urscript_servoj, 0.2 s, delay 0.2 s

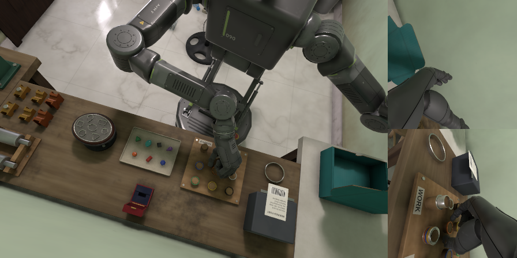R joints 95 8 -93 101 -137 63 -156, 501 134 27, 48 -14 -86, 32 95 3, 21, tips 15 22 124, 15 72 126, 6 43 74, -10 40 66, -22 39 59. L joints 18 65 62 143 73 -90 141, 358 385 378, 85 -51 10, -51 -77 38, 96, tips 15 12 123, 21 -106 124, 4 -106 125, -13 -107 122, -28 -104 102. Torso joints 188. Camera 686 82 685, -38 -11 -92, -48 87 9
servoj([1.6624, 0.1341, -1.6236, 1.7546, -2.3923, 1.0932, -2.7269]) # right
rq_move(200) # right
set_thumb([0.015, 0.022, 0.124]) # right
set_index([0.015, 0.072, 0.126]) # right
set_middle([0.006, 0.043, 0.074]) # right
set_ring([-0.010, 0.040, 0.066]) # right
set_little([-0.022, 0.039, 0.059]) # right
servoj([0.3115, 1.1300, 1.0784, 2.4895, 1.2736, -1.5729, 2.4650]) # left
rq_move(0) # left
set_thumb([0.015, 0.012, 0.123]) # left
set_index([0.021, -0.106, 0.124]) # left
set_middle([0.004, -0.106, 0.125]) # left
set_ring([-0.013, -0.107, 0.122]) # left
set_little([-0.028, -0.104, 0.102]) # left
set_torso([0.188])

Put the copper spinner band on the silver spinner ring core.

servoj([1.6624, 0.1318, -1.6232, 1.7509, -2.3912, 1.0924, -2.7283]) # right
rq_move(221) # right
set_thumb([0.015, 0.027, 0.124]) # right
set_index([0.015, 0.066, 0.126]) # right
set_ring([-0.010, 0.040, 0.067]) # right
set_little([-0.021, 0.039, 0.059]) # right
